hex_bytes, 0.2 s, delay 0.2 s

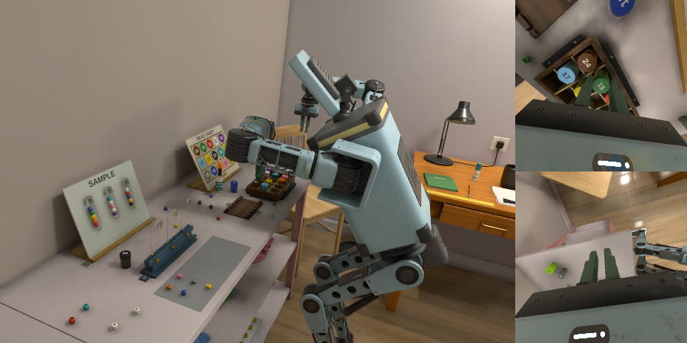R 273 495 1801, 0 100 1, 92 1 -39, 13. L 61 616 1456, 0 100 0, -39 0 92, 28. Base. Camera 677, 3 38 93, 100 -8 0

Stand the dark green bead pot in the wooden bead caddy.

800800800800800800E248018008208008008009DA800800800
